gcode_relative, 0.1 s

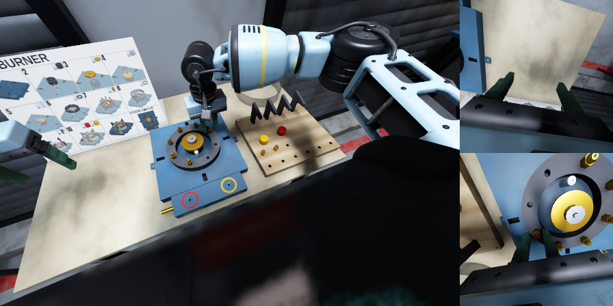R 537 -94 56, -1 0 -100, 0 100 0, 26. L 479 303 136, 0 0 -100, 1 100 0, 87. Base. Head -22 58. Camera 186 -26 450, 49 -20 -85, -37 -93 0

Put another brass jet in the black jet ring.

T1 G91 G1 X-7.1 Y-7.3 Z17.8
